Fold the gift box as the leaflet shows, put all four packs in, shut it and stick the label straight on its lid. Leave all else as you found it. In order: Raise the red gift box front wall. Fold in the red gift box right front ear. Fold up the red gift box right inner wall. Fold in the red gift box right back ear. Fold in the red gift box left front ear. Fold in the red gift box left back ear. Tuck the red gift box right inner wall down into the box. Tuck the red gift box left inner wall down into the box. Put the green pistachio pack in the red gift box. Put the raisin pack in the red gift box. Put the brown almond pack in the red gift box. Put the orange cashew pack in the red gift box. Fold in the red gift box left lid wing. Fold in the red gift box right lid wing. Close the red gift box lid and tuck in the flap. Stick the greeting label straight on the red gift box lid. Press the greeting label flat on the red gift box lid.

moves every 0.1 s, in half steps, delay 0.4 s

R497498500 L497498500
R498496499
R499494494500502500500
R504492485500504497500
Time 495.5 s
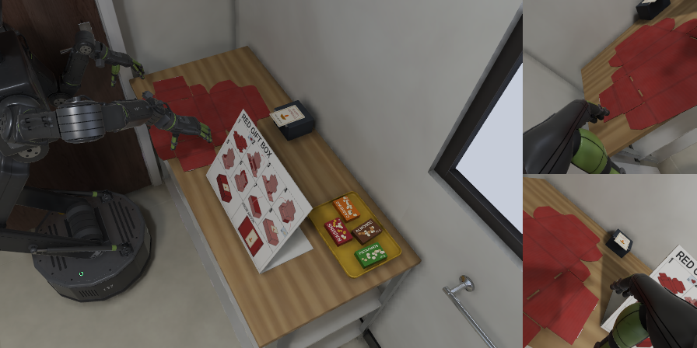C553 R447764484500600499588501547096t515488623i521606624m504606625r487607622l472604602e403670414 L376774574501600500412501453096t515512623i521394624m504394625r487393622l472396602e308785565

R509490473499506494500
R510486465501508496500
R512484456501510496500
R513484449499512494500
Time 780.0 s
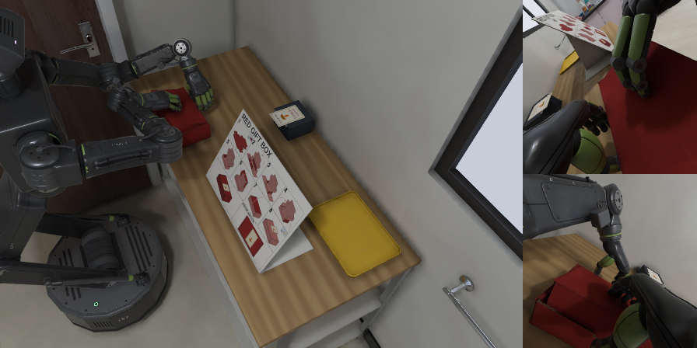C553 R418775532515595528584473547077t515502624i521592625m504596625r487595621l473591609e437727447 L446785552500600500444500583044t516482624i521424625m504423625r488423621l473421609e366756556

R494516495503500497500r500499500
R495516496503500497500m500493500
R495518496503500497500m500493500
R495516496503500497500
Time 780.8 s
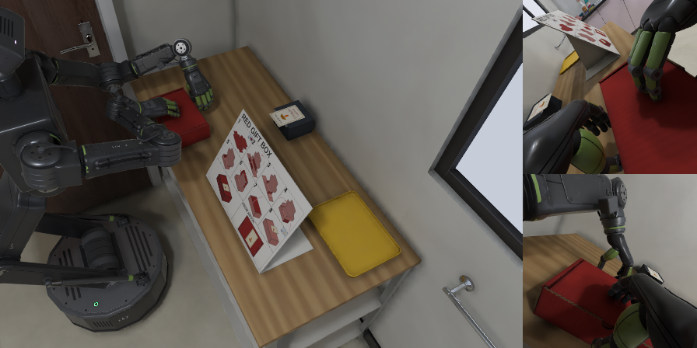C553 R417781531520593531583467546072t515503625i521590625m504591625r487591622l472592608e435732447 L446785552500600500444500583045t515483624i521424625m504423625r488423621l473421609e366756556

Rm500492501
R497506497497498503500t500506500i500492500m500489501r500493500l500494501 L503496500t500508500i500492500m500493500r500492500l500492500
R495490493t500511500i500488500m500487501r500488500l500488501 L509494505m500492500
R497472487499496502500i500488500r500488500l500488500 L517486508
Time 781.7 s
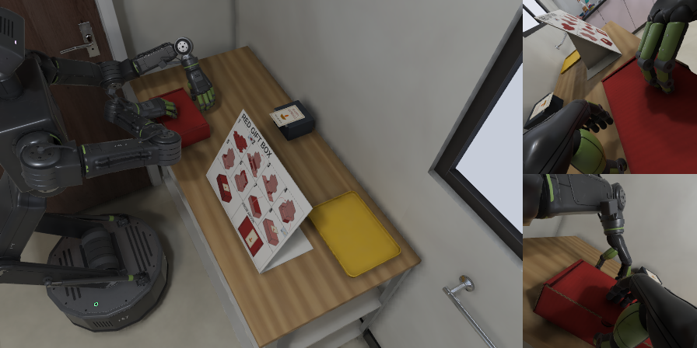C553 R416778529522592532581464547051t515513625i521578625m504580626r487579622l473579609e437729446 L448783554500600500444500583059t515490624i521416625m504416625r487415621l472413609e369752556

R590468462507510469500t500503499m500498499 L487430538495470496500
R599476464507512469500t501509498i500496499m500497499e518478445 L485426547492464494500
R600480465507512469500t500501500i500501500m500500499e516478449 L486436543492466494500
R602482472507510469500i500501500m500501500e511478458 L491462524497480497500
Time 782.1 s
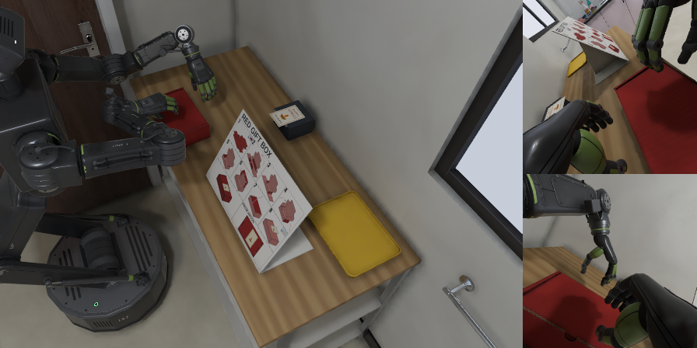C553 R426764520537585537575449543034t515521625i521570625m504571626r487571622l473573609e442720437 L450769555501600499442501582060t515491624i521416625m504415625r487415621l472413609e371747559

R605486482507510472500e508488465 L496488505500494500500
R607490501506508479500e504496480
R607500520507506485500e501502496
R608500528507504488500e498506509
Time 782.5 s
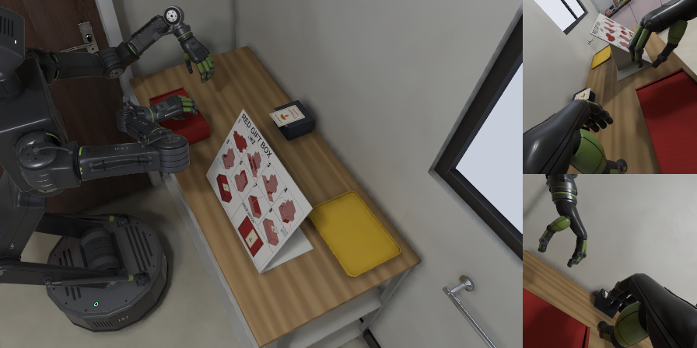C553 R448759512559573536564431534027t515526624i521568625m504568625r487570622l473572609e446715426 L447755565505600495424507565060t515491624i521416625m504415625r487415621l472413609e368745564

R605500529507504488500e496512517
R600504526506504489500e495518519 L497498497
R592510526505502491500e493522525
R586518523e491522534
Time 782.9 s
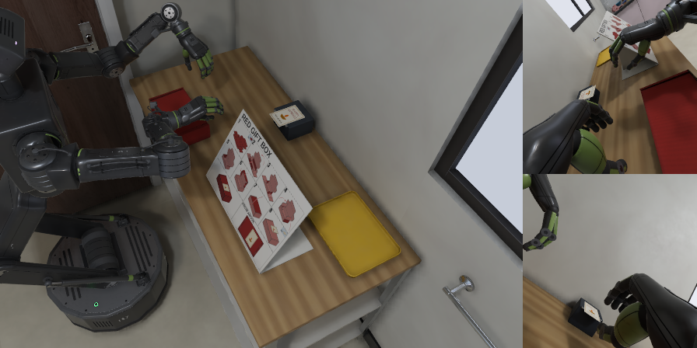C553 R473758514571561535555421527030t515524625i521569625m504570625r487570622l473572609e446715424 L447754565505600495424507564060t515491624i521416625m504415625r487415621l472413609e368745564

R571524521e489524532
R538512513502500501500e492516522
R509502505
hold
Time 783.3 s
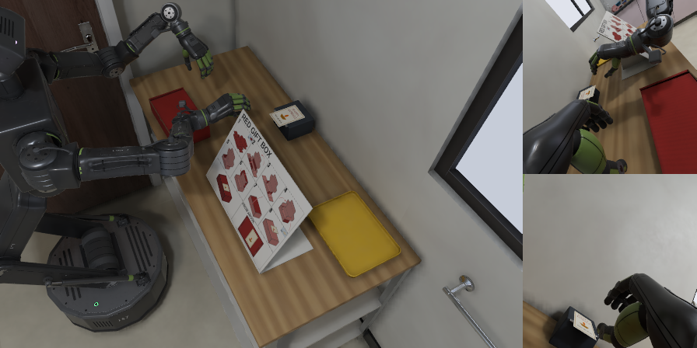C553 R496760519576554535549416524030t515524625i521569625m504570625r487570622l473572609e445719429 L447754565505600495424507564060t515491624i521416625m504415625r487415621l472413609e368745564

hold
hold
R498502499
R505518504
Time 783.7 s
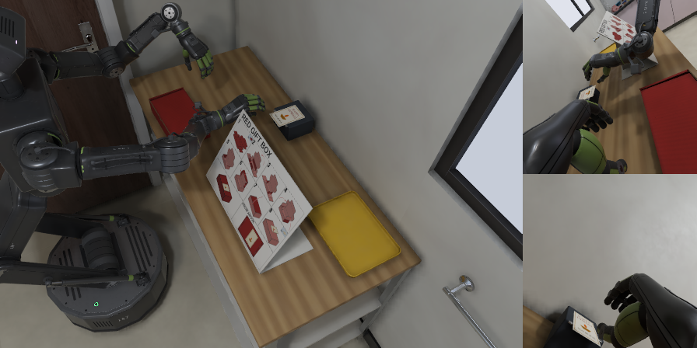C553 R503763521576555535549416523030t515524625i521569625m504570625r487570622l473572609e444720432 L447754565505600495424507564060t515491624i521416625m504415625r487415621l472413609e367745564

R512536507500502500500
R514544508
R514542508501502498500
R515540507501504498500
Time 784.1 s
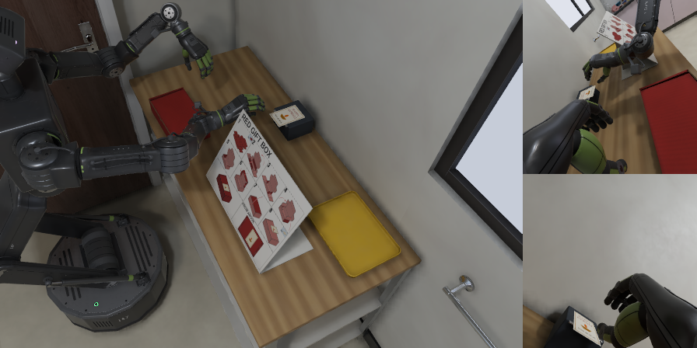C553 R503763521576555535549416523030t515524625i521569625m504570625r487570622l473572609e443722433 L447754565505600495424507564060t515491624i521416625m504415625r487415621l472413609e367745564

R518534507e478530534
R521526506e479522532
R523518506
R522510505
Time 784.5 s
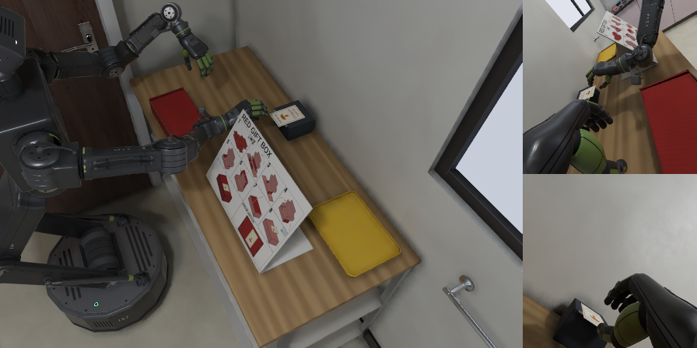C553 R507774524577554534550416522030t515524625i521569625m504570625r487570622l473572609e440730439 L447754565505600495424507564060t515491624i521416625m504415625r487415621l472413609e367745564

R519500508
R518498509
R517496508
R517494508
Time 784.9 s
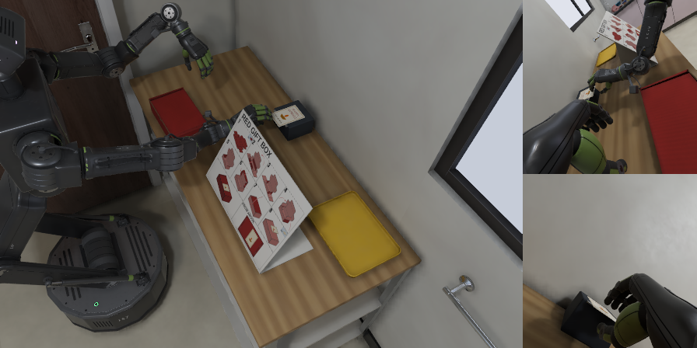C553 R512780525577554533550416522030t515524625i521569625m504570625r487570622l473572609e436734444 L447754565505600495424507564060t515491624i521416625m504415625r487415621l472413609e368745564

R518496507
hold
hold
hold
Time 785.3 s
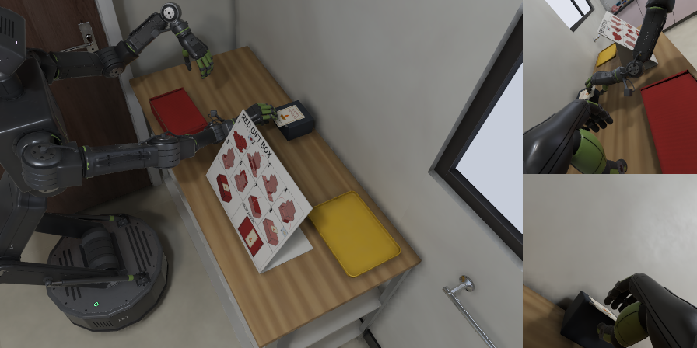C553 R517780528577554533550416522030t515524625i521569625m504570625r487570622l473572609e432737450 L447754565505600495424507564060t515491624i521416625m504415625r487415621l472413609e368745564

hold
R498496496
Rt500506500i500496500m500496500r500494500l500495500
hold
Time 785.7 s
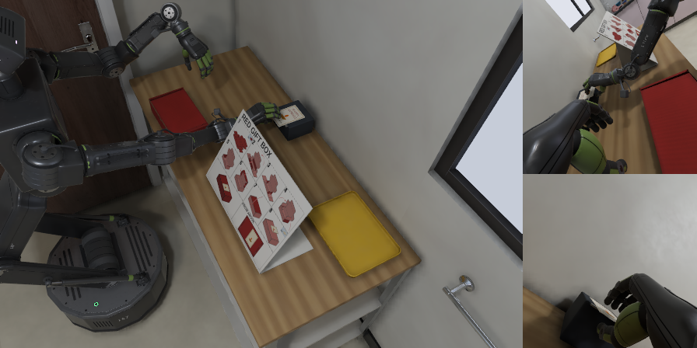C553 R519780529577554533550416522030t515524625i521569625m504570625r487570622l473572609e430738453 L447754565505600495424507564060t515491624i521416625m504415625r487415621l472413609e368745564

Ri500496500m500496500r500494500l500495500
Rt500505500i500496500m500496500r500494500l500495500
Rt500504500i500496500m500496500r500494500l500495500
Rt500505500i500496500m500496500r500494500l500495500
Rt500505500i500495500m500496500r500494500l500495500
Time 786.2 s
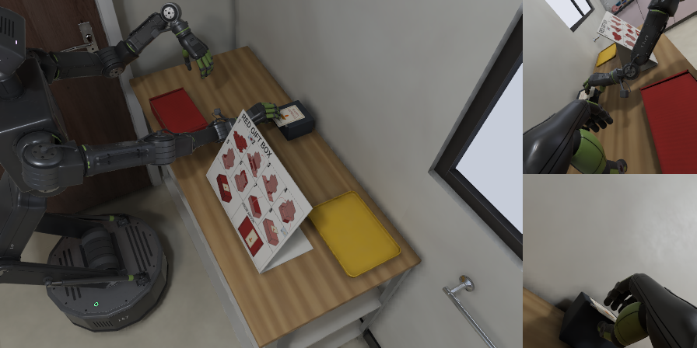C553 R519780529577554533550416522022t515529625i521566625m504566625r487564622l473568609e430739453 L447754565505600495424507564060t515491624i521416625m504415625r487415621l472413609e368745564

Rt500505500i500495500m500496500r500494500l500495500
Rt500505500i500495500m500496500r500495500l500495500
Rt500505500i500495500m500496500l500495500
Rt500505500i500495500m500496500l500495500
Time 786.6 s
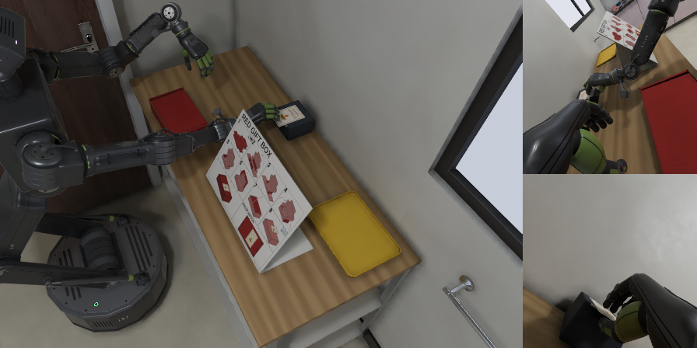C553 R519780529577554533550416522012t515534625i521561625m504562625r487557622l473562609e430739453 L447754565505600495424507564060t515491624i521416625m504415625r487415621l472413609e368745564

Rt500500499i500499500m500496501
Rt500500499m500495500
Rt500504499i500498499m500500499r500498499l500497500
Rt500510497i500494498m500500499r500498499
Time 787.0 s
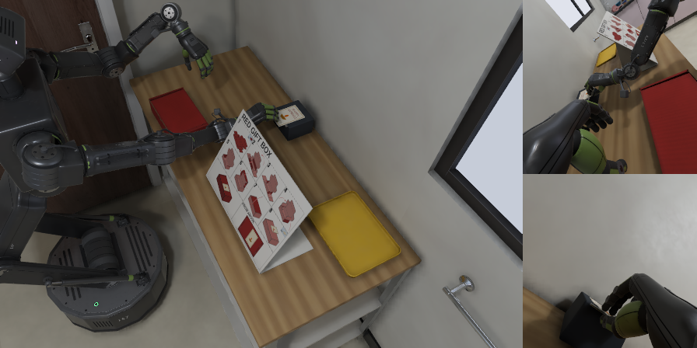C553 R519780529577554533550416522002t515539625i521556626m504557625r487552622l473556609e430739453 L447754565505600495424507564060t515491624i521416625m504415625r487415621l472413609e368745564

Rt501516496i499492498m500499499r501498499
Rt502518494i499491497m500497499r501497499
Rt502516494m500496498r501496498
Ri499491497
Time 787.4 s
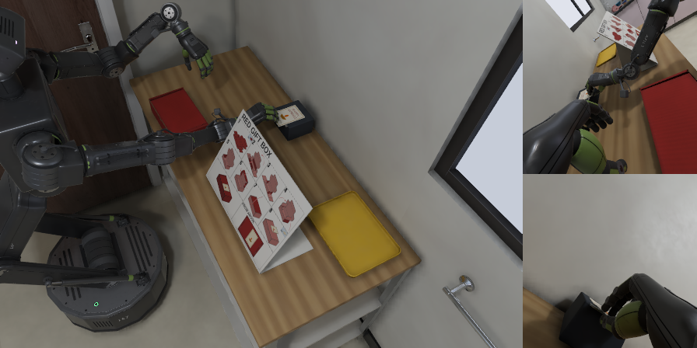C553 R519780529577554533550416522001t515538625i521555626m504554625r487552622l472552609e430739453 L447754565505600495424507564060t515491624i521416625m504415625r487415621l472413609e368745564

Rt501514495r501495498
Rr501496498
Ri500491496
R497494495
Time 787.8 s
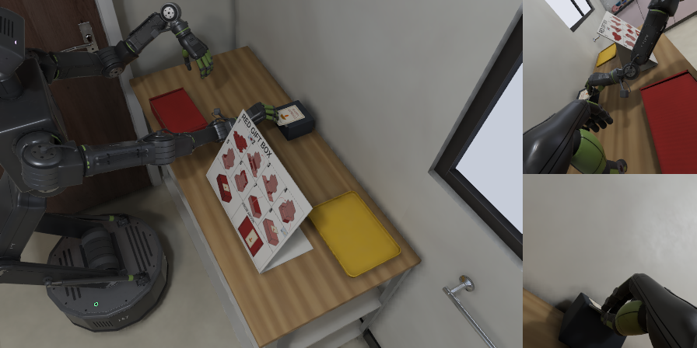C553 R519780529577554533549416522000t515542624i521554626m504555625r487552622l473551609e430738453 L447754565505600495424507564060t515491624i521416625m504415625r487415621l472413609e368745564

R497488495
R497484495e511496486
R495480493e511498483
R495480493
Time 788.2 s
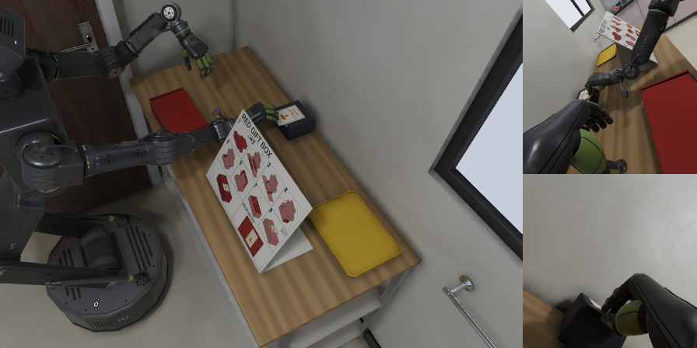C553 R519780529577554533549416522000t515542624i521554626m504555625r488552622l473551609e430738452 L447754565505600495424507564060t515491624i521416625m504415625r487415621l472413609e368745564

R497476495
R497468497t502512495m501495498r500501500
R496454499t502510496i499493497m501496498
R491446505t502507497i499494498
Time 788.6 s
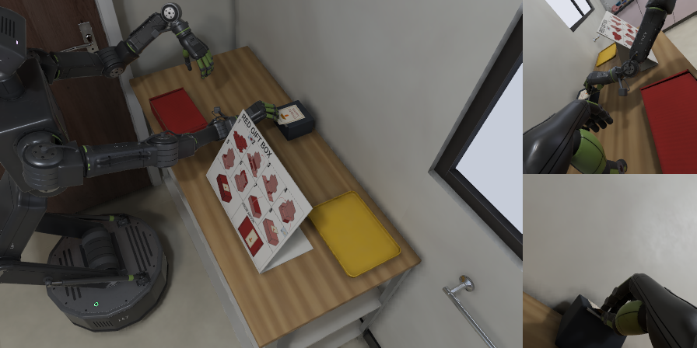C553 R519777528577554533550416522000t515543624i522553625m504554625r488550621l473551609e433736448 L447754565505600495424507564060t515491624i521416625m504415625r487415621l472413609e367745564

R485442509r500501501
R476440514m500497499e512464494
R465442515e511462496
R438462507500498500500e514474483
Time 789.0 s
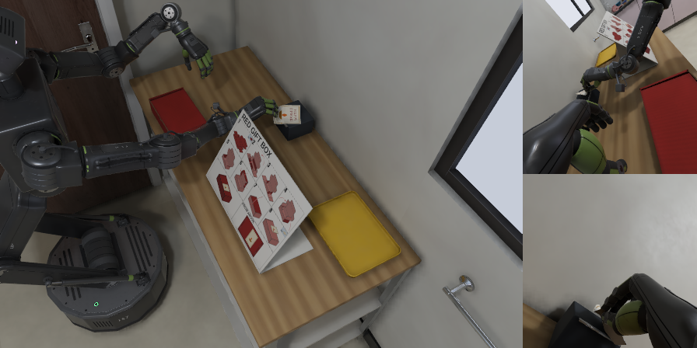C553 R518769529577554533550416522000t515543624i522553625m504554625r488550620l473551609e437731445 L447754565505600495424507564060t515491624i521416625m504415625r487415621l472413609e367745564

R417482495e514486473
R408490490500498500500e511492473
R406490489500496500500t502511497i499494498e509494479
R405490490t502512496i499493497m500496498r500499499e505498484
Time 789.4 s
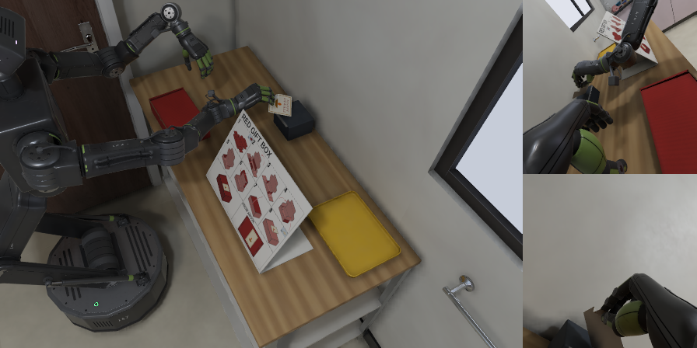C553 R512757532577554534550416522000t515542624i521552625m504554625r488551621l473551609e440723441 L447754565505600495424507564060t515491624i521416625m504415625r487415621l472413609e367745564

R407492491500498500500t502513496e502498494
R407492491500496500500i499492497
R407492491r500501500
R408496493500498500500t502511496e494506513
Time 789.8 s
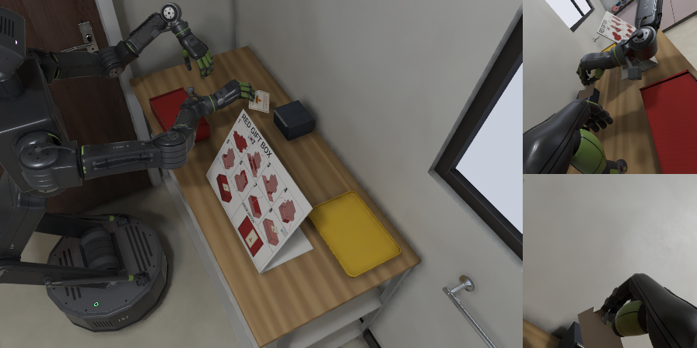C553 R492754531576554535549416523000t515543624i521553625m504554625r488551621l473551609e442722436 L447754565505600495424507564060t515491624i521416625m504415625r487415621l472413609e367745564

R410500500e490506525
R414502505e485510534
R415506506e482520535
R415508506t502509496i499493497r500501500e479520539
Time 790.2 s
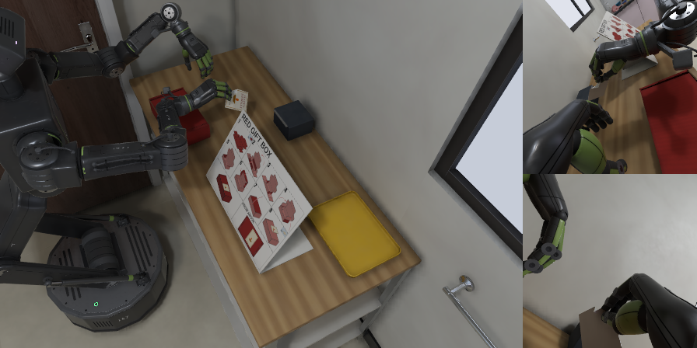C553 R471753530575554537549416524000t515543624i521553626m504554625r488550620l473551609e442722437 L447754565505600495424507564060t515491624i521416625m504415625r487415621l472413609e368745564

R415508506t502507497m500497498e475532537
R415506506i500494498e471552530
R415506506r499501501e464566525
R417504505t502509497e460566524
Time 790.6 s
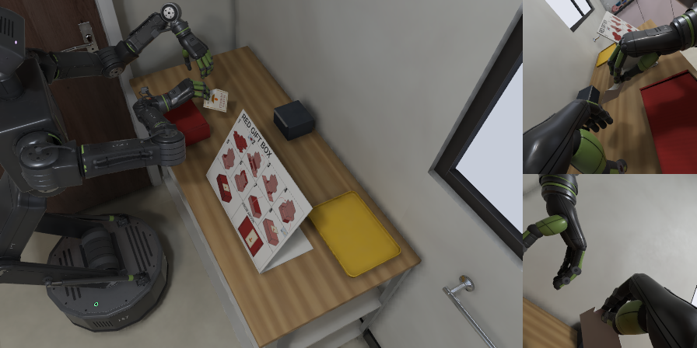C553 R453754532575555537549416524000t515543624i521553625m504554625r488551621l473551609e438726444 L447754565505600495424507564060t515491624i521416625m504415625r487415621l472413609e368745564

R422506504e458562523
R452510502503498500500e470546512
R483512499t501508498r500499500e484530497
R500512497e492524491
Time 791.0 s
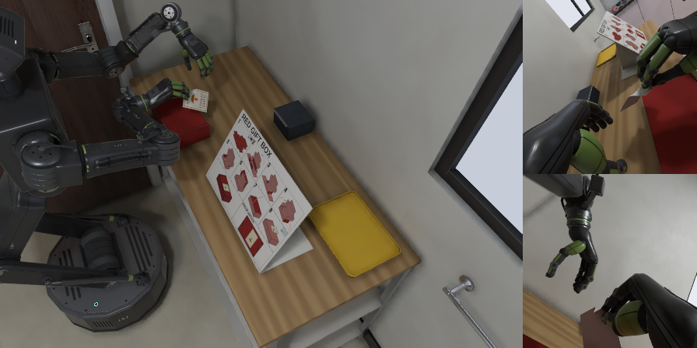C553 R434755534575555537549416525000t515542624i521552625m504553624r488552621l473551609e431738451 L447754565505600495424507564060t515491624i521416625m504415625r487415621l472413609e368745564

R503514497500500500500e492522491
hold
R498500499m501498499r500499500
hold
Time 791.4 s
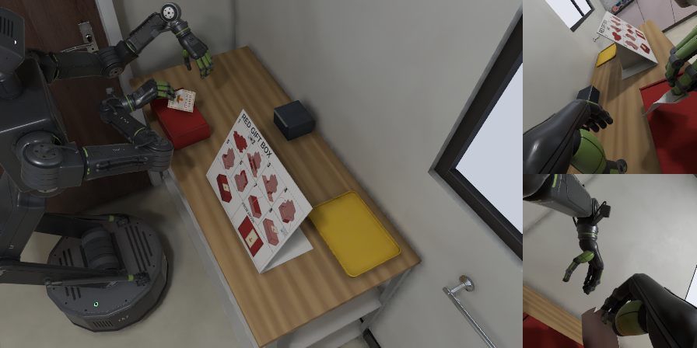C553 R426758534575555538549416524000t515543624i522553626m504553624r487552622l473551609e426746452 L447754565505600495424507564060t515491624i521416625m504415625r487415621l472413609e368745563

hold
hold
Rm500497499r500499500
R501496496
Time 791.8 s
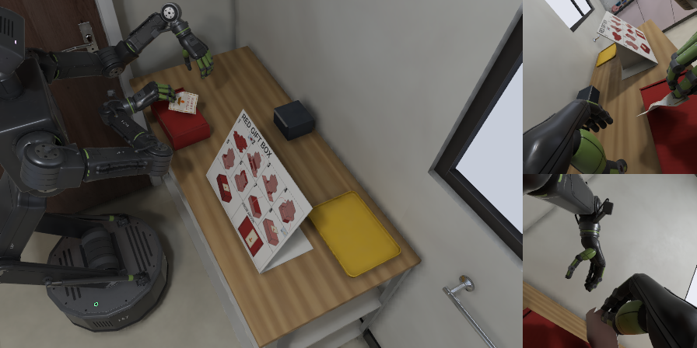C553 R426760535575554537549416524000t515543624i522553626m504554624r487551622l473551609e425748451 L447754565505600495424507564060t515491624i521416625m504415625r487415621l472413609e368745563

hold
hold
R498498496r500499500
hold
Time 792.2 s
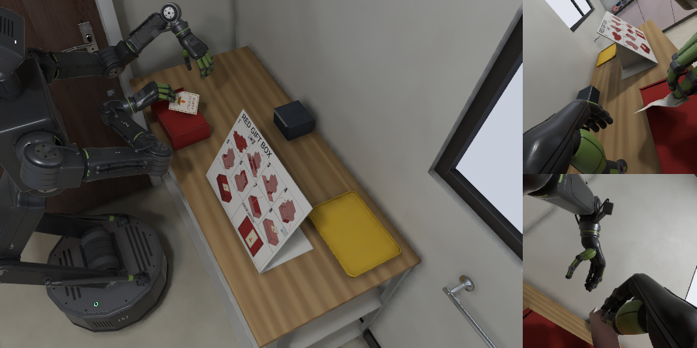C553 R426760535575555537549416524000t515543624i522553626m504554624r487551622l473551609e426748451 L447754565505600495424507564060t515491624i521416625m504415625r487415621l472413609e368745563

hold
R498492496496496499500i499493497r501499499
R495488496490492497500e507502488
R495488496484486495500e512504479
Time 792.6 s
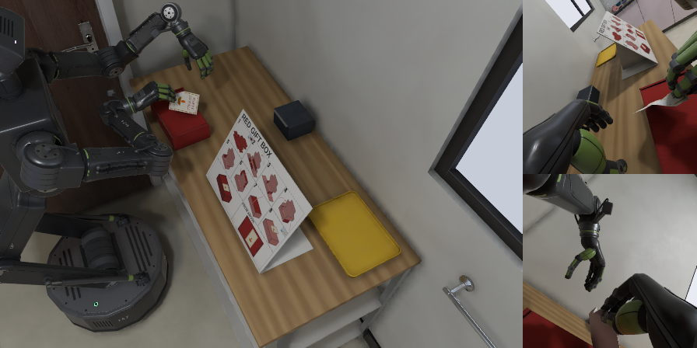C553 R426760534575554538549416524000t515543624i522553626m504554625r487550622l473551609e426748451 L447754565505600495424507564060t515491624i521416625m504415625r487415621l472413609e368745563

R497492495479480494500e521492474
R497492495477476494500
R497494495475476493500
R494496495473476491500
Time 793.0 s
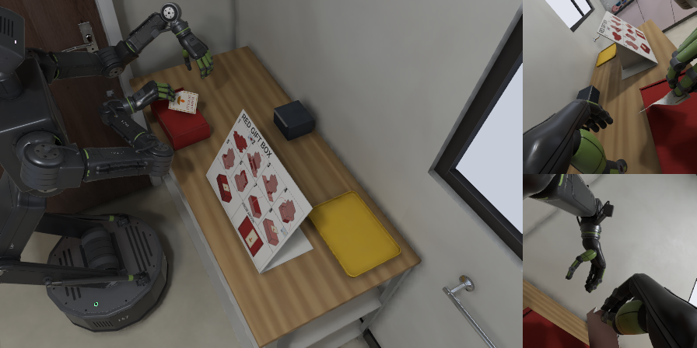C553 R425758534574556538547417531000t515543624i521552625m504554625r488548621l473551609e427748448 L447754565505600495424507564060t515491624i521416625m504415625r487415621l472413609e368745563

R494496495477478494500
R497496495487486497500
R500496497496496499500
hold
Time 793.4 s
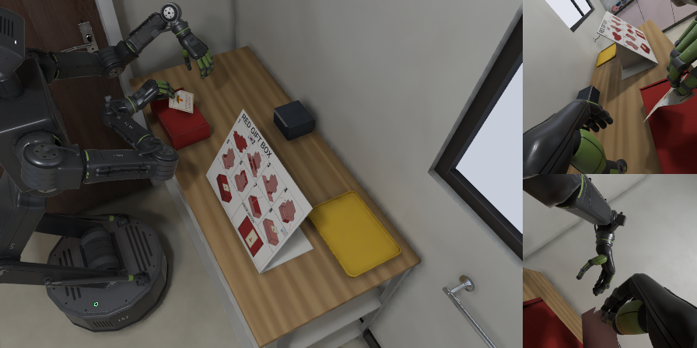C553 R425757534570559540535423553000t515543624i521552625m504554625r488548621l473551609e433742443 L447754565505600495424507564060t515491624i521416625m504415625r487415621l472413609e368745563

hold
R501496496492492494500
R502494494483482486500e521460486
R504492495478480482500
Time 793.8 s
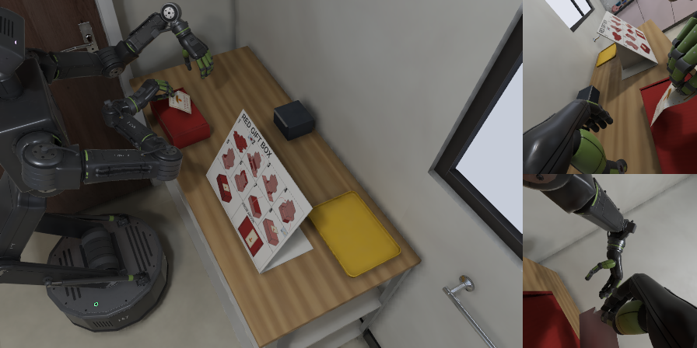C553 R424757534568561540529427562000t515543624i521552625m504554625r488548621l473551609e435740441 L447754565505600495424507564060t515491624i521416625m504415625r487415621l472413609e368745564

R501492496480480484500
R502500494481480485500
R502508494483482486500
R501510496483484489500
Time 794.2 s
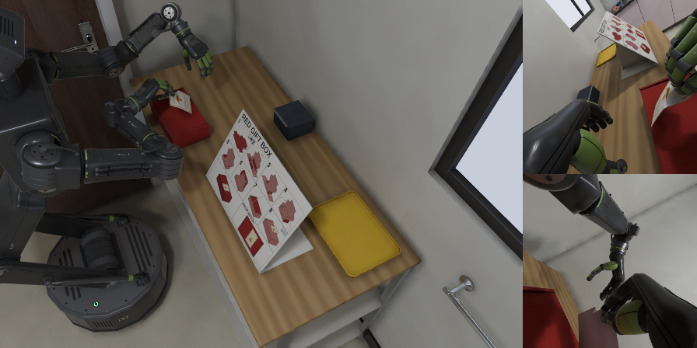C553 R425756533569560541518431570000t515543624i521552625m504554625r488548621l473551609e439733439 L447754565505600495424507564060t515491624i521416625m504415625r487415621l472413609e368745564

R501510496483482489500
R502510494483482486500
R501508493484484487500
R499504494491490492500
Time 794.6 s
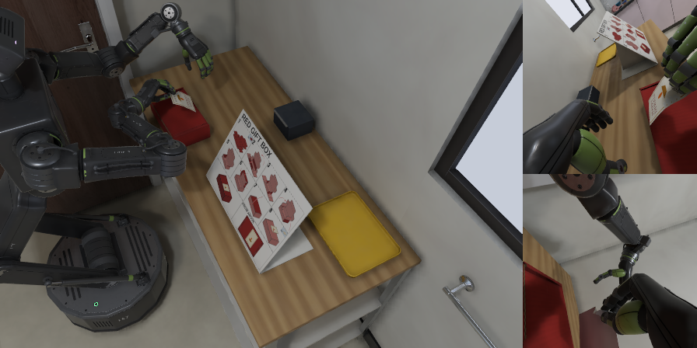C553 R425757533569558542500441581000t515543624i521552625m504554625r488548621l473551609e441727435 L447754565505600495424507564060t515491624i521416625m504415625r487415621l472413609e368745564

R500500497
hold
hold
hold
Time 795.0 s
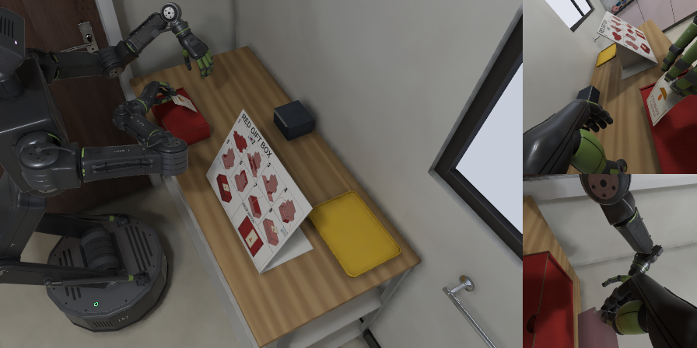C553 R425759533569558544485452586000t515543624i521552625m504554625r488548621l473551609e443723433 L447754565505600495424507564060t515491624i521416625m504415625r487415621l472413609e368745564

hold
R495504496e499498504 Lt500486500i500512500m500512500r500512500l500513500
R493510497 L498500493501502498500
R494512498 L494510469509508495500t500488500i500512500m500512500r500512500l500511500
R498510496 L487524443519512489500t500499500i500502500m500501500
R493514492501500498500 L484530431523516488500t500490498i500506499m500502499r500504500l500503500
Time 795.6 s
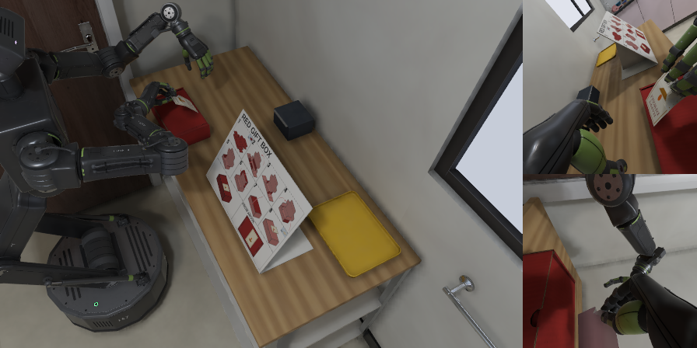C553 R425760533569557544484452586000t515543624i521552625m504554625r488548621l473551609e443723433 L447754565505600495424507564060t515491624i521416625m504416625r487416621l472414609e368745564

R488516490504500495500 L484530431520516488500t500498500i500503500m500503500e479548475
R486518492503500493500 L484530433520516488500t500498501m500504500
R486520492505500491500 L485530439518514491500t500497500i500503500m500501500
R489520491505500491500 L486530453509508495500t501484496i500509498m500504499
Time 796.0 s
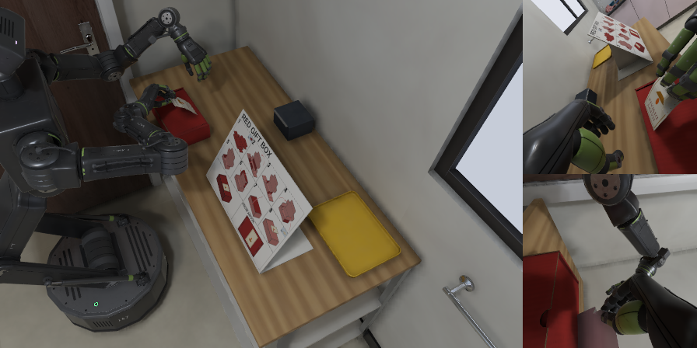C553 R424762532569557544484452586000t515543624i521552625m504554625r488548621l473551609e443725433 L445758557511599504428505570035t515478624i521428625m504427625r487429621l472427609e364753561

R491520492505500491500 L486530466t500501500i500499500m500501500
R491516495506500492500 L485530470
R491514495506500492500 L487528472i500495501
R495508496e495518496 L489522481
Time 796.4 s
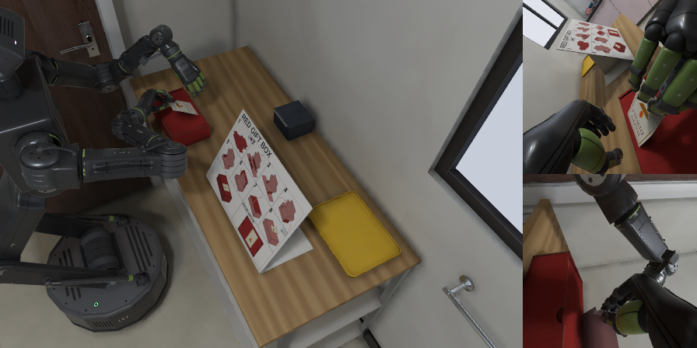C553 R422767531572552546482451585000t515543624i521552625m504554625r488548621l473551609e441730434 L443765544520597516437500577025t515472624i521433625m504431625r487431621l472429609e359761557

Re498510496 L495518491
L497516495
L497518495
L497516495
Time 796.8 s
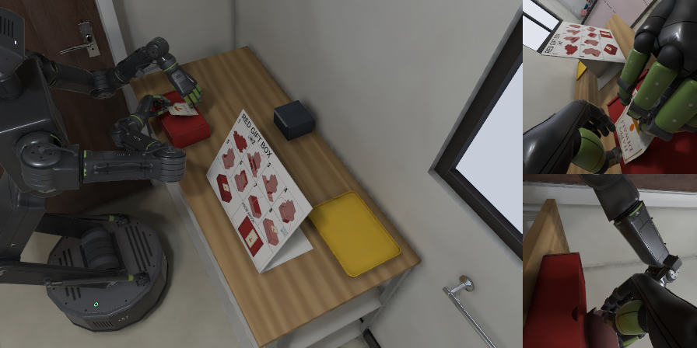C553 R420771530575546547479449583000t515543624i521552625m504554625r488548621l473551609e440735434 L440772539520597516437500578027t515474624i521432625m504432625r487431621l472429609e355766554

L497514495
hold
L497512497
Li501498501
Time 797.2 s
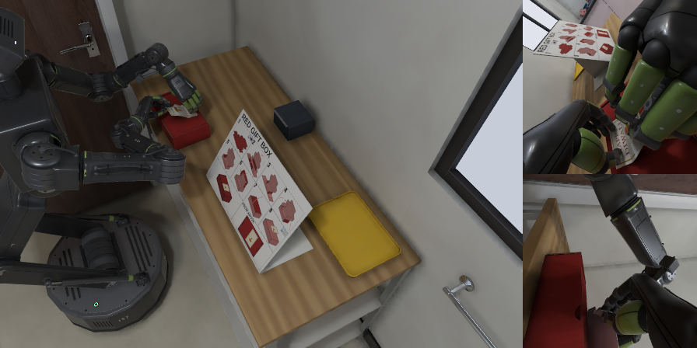C553 R420771530575546547479449583000t515543624i521552625m504554625r488548621l473551609e439736434 L439776538520597516437500578028t515475624i521432625m504432625r487431621l472429609e353768554

Li501497501
Rt501505498i499495498r500501500 Lt500499500
Rt500502499i500498499m500499499
Rt500499500i500501500m500501500l500501500 Li502496501
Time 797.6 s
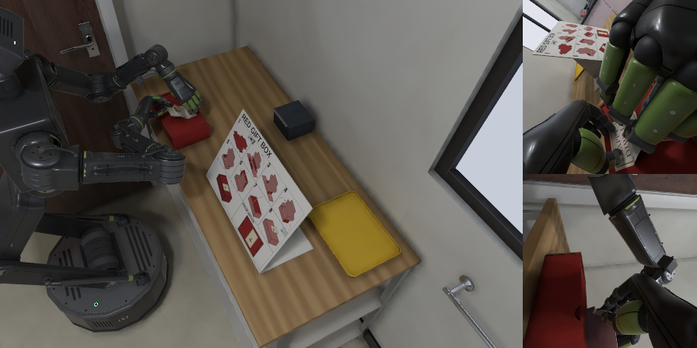C553 R420771530575546547479449583000t515543625i521552625m504554625r488548621l473551609e440736434 L439776537521596516437501577028t515475624i520434625m504432625r487431621l472429609e353768553

Rt500497500i500504500m500504500r500503500l500504500
Rt500495500i500505500m500506500r500505500l500505500 Li502496501
Rt500487500i500510500m500510500r500509500l500512500 Lt500499501i502495502
Rt500487499m500506500r500508500l500509500
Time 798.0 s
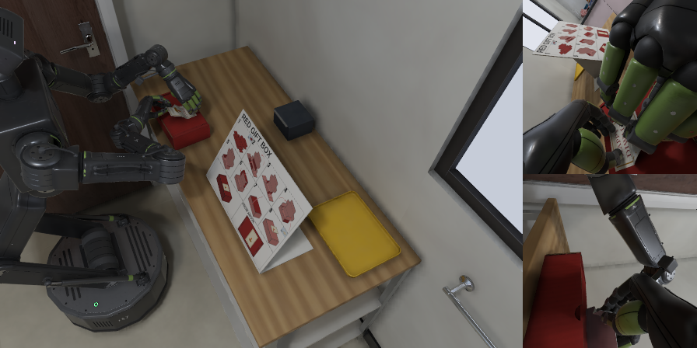C553 R420771530575546547479449583000t515542624i521552625m504554625r488549621l473551609e440736434 L439776537521596516437501577028t515475624i520433625m504432625r487431621l472429609e353768553

Rt500488499i500505500r499509501
Rt500492499l500505500 Li501495501
Li501495501
Rt498496501m500500501
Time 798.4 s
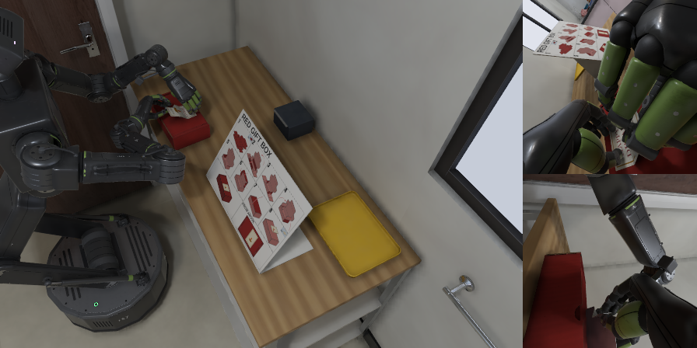C553 R420771530575546547479449583012t515534624i521560625m504562625r488556620l473559609e440736434 L439776537521596516437501577027t515475625i521433625m504432625r487431621l472429609e353768553

Rt498499501r500501500 Lt501500499i501495501
Rt499504501
Rt500505501
Rt501504500i500498500m500498500 Li500494501
